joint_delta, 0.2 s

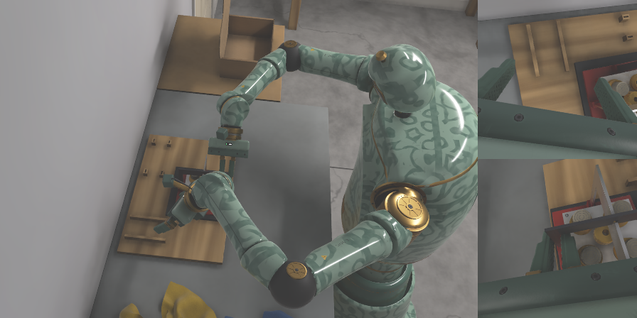R joints 91 25 -87 93 -88 57 -52, 503 59 85, -6 73 -68, 100 8 0, 11. L joints 110 49 -101 104 -127 67 25, 617 209 120, 54 -18 -82, -31 -95 0, 110. Torso joints 265. Camera 392 960 1234, 6 -65 -75, -99 -15 6

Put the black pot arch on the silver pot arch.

R496501499501497495499489
